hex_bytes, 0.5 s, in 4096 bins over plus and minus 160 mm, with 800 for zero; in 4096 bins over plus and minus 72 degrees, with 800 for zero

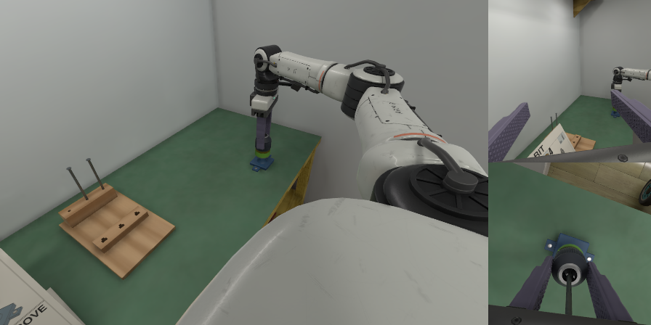R 64 425 659, 0 100 0, -35 0 -94, 52. L -358 49 -70, 9 7 99, 99 -11 -8, 128. Base. Head -58 38. Camera 521, 0 62 79, 100 0 0

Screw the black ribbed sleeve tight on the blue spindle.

8008028057FD800803804800800800800800800000800800800800800
